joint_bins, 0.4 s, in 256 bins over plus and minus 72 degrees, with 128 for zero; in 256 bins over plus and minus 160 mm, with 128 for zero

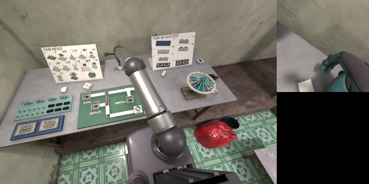R joints -14 76 -5 35 -10 32 23, 833 156 907, 3 0 -100, 100 -3 3, 56, tips 15 11 124, 24 82 125, 7 82 125, -10 40 66, -21 39 59. Torso joints 734. Base. Camera 13 141 1607, 54 -11 -84, -20 -98 0

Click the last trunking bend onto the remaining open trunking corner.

128 128 128 128 128 129 128 149 128 128 128 128 128 128 128 128 128 128 128 128 128 128 128 128 128 128 128
